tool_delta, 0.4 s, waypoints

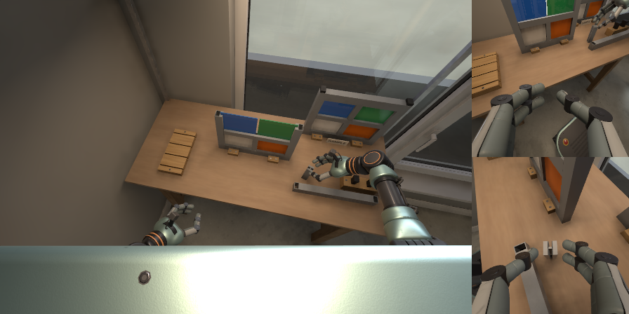R 320 780 380, -52 79 32, 53 0 85, 37, tips 0 -27 145, 12 27 146, -12 27 146. L -143 709 180, 45 62 64, 78 7 -62, 18, tips 0 18 145, 12 -17 146, -12 -17 146. Base. Head 0 61. Camera 1684, 0 87 49, 100 0 0

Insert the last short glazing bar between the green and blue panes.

R494500524500500500491t500503500i500497500m500497500 L500500500500500500500t500500500i500500500m500500500 B500500500
